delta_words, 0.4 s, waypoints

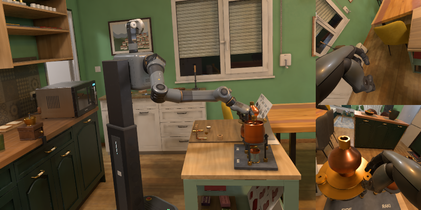R 477 459 1651, 25 91 33, 79 0 -61, 26, tips 17 26 123, 26 69 125, 6 68 124, -13 42 58. L -43 296 2619, 0 100 0, -81 0 -59, 17, tips 17 -23 108, 26 -69 109, 6 -44 75, -13 -40 67. Base. Camera 1464, -2 20 98, 100 8 0

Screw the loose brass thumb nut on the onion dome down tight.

R right 1 down 1 near 1 ccw 31 open 1t500499500i500499500m500500501r500499508 L right 1 away 1 tipaway 0t500501500i500500500m500500500r500500499
